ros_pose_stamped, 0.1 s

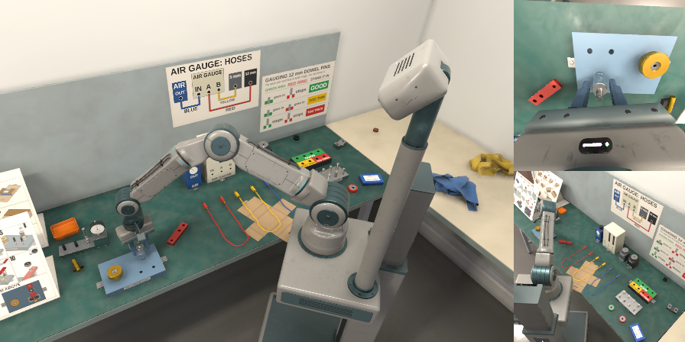R 663 148 876, -1 0 -100, 63 78 0, 36. Base. Camera 102 859 1908, 17 -76 -63, -97 -24 3
pose: {position: {x: 0.6628, y: 0.1478, z: 0.8756}, orientation: {x: -0.335, y: -0.942, z: 0.000, w: 0.004}}
gripper: {position: 0.0364}
base: {forward: 0.0000, left: 0.0000, turn_left: 0.000}

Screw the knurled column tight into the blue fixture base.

pose: {position: {x: 0.6629, y: 0.1478, z: 0.8757}, orientation: {x: -0.339, y: -0.941, z: 0.000, w: 0.004}}
gripper: {position: 0.0164}
